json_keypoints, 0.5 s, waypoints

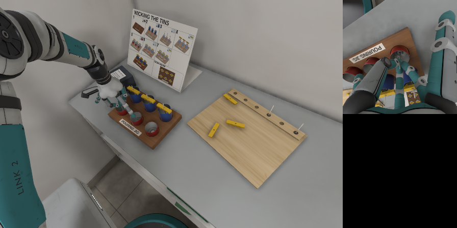R 430 481 80, 5 -1 -100, 96 27 4, 2, tips 0 -8 146, 107 -35 134, 6 7 148, -6 7 148, -104 -34 137. Base. Camera 269 -102 672, 36 49 -80, 69 -71 -12
{"arm": {"points": [423.8, 482.8, 200.2, 419.3, 478.1, 79.9, 440.1, 484.0, 80.8], "thumb": [0.0, -7.6, 146.2], "index": [107.2, -34.8, 134.3], "middle": [6.2, 7.1, 148.1], "ring": [-6.1, 7.2, 148.2], "little": [-103.8, -33.9, 136.6]}, "base": [0.0, 0.0, 0.000]}

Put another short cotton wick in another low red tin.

{"arm": {"points": [423.9, 482.9, 214.1, 411.1, 475.7, 93.4, 448.7, 486.3, 95.1], "thumb": [0.0, -17.6, 145.6], "index": [111.2, -35.8, 130.3], "middle": [10.6, 14.4, 146.9], "ring": [-10.5, 14.4, 146.5], "little": [-110.3, -36.0, 131.3]}, "base": [-0.2, 0.0, 0.000]}
